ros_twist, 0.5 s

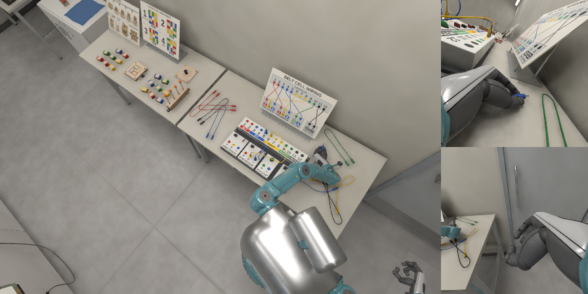R 379 -321 1059, 6 71 -70, 100 -8 0, 9, tips 17 30 106, 18 64 108, 6 44 74. L 630 316 829, 82 44 -37, 47 -88 0, 0, tips 17 -38 125, 17 -59 127, 6 -44 70. Base. Camera -99 71 2387, 13 39 -91, 80 -58 -13

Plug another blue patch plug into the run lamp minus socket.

right_twist: {linear: {x: 0.000, y: 0.000, z: 0.000}, angular: {x: 0.00, y: 0.00, z: 0.00}}
right_gripper: {position: 0.009}
right_thumb: {thumb_x: 0.000, thumb_y: 0.000, thumb_z: 0.000}
right_index: {index_x: 0.000, index_y: 0.000, index_z: 0.000}
right_middle: {middle_x: 0.000, middle_y: 0.000, middle_z: 0.000}
left_twist: {linear: {x: 0.000, y: -0.001, z: 0.018}, angular: {x: -0.01, y: -0.02, z: 0.00}}
left_gripper: {position: 0.000}
left_thumb: {thumb_x: 0.000, thumb_y: -0.006, thumb_z: -0.004}
left_index: {index_x: 0.001, index_y: 0.006, index_z: -0.004}
left_middle: {middle_x: 0.000, middle_y: -0.001, middle_z: -0.009}
cmd_vel: {linear: {x: 0.000, y: 0.000}, angular: {z: 0.000}}
